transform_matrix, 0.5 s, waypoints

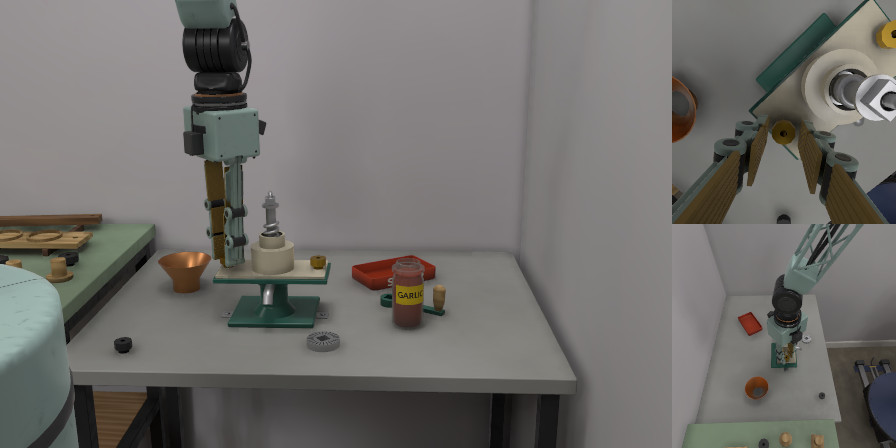R 499 -629 124, 0 0 -100, -99 11 0, 37. Base. Camera -550 45 512, 72 -64 -27, -66 -75 -1
matrix: -0.108 -0.994 0.000 0.499 -0.994 0.108 0.000 -0.629 0.000 0.000 -1.000 0.124; gripper: 0.037
base: 0.000 0.000 0.000

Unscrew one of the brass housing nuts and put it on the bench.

matrix: -0.808 -0.589 0.000 0.499 -0.589 0.808 -0.001 -0.629 0.000 -0.001 -1.000 0.124
